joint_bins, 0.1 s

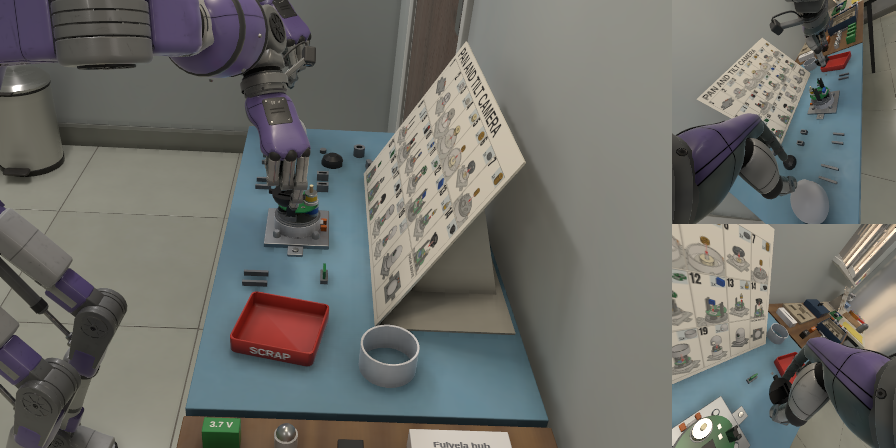R joints 137 14 -112 97 78 -98 137, 535 -58 124, 0 0 -100, 55 -84 0, 23, tips 14 20 124, 15 71 125, 6 45 63, -10 44 55. L joints 147 89 -113 124 91 -55 0, 443 289 153, 0 1 -100, -82 58 0, 14, tips 15 -26 124, 16 -68 126, 6 -43 74, -10 -40 66. Torso joints 352. Base. Camera 721 -887 633, -11 83 -55, 98 17 6

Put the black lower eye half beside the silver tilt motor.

129 130 128 133 122 133 119 19 128 128 128 128 128 128 128 128 128 128 128 128 128 128 128 128 128 128 128 38 128 128 128 128 128 128 128 128 128 128 128 128 128 128 128 128
